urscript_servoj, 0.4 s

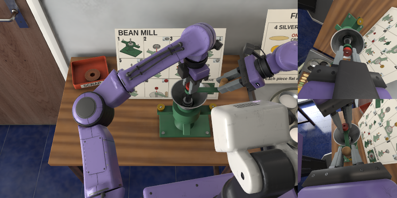R joints 170 55 21 122 3 -54 130, 431 -134 266, 13 76 -64, 98 -17 0, 26. L joints 103 10 106 83 -25 -141 -122, 448 -34 263, 0 0 -100, 96 29 0, 27. Torso joints 628. Base. Camera -34 160 979, 54 -6 -84, -16 -99 -3
servoj([2.9619, 0.9556, 0.3638, 2.1313, 0.0501, -0.9427, 2.2727]) # right
rq_move(184) # right
servoj([1.7913, 0.1673, 1.8536, 1.4516, -0.4299, -2.4548, -2.1222]) # left
rq_move(183) # left
set_torso([0.628])
set_base([0.000, 0.000, 0.0000])

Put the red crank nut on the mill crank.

servoj([2.9587, 0.9523, 0.3683, 2.1295, 0.0526, -0.9416, 2.2728]) # right
rq_move(210) # right
servoj([1.7008, 0.1353, 1.9592, 1.4485, -0.3924, -2.6309, -2.7666]) # left
rq_move(254) # left
set_torso([0.627])
set_base([0.000, 0.000, -0.0004])
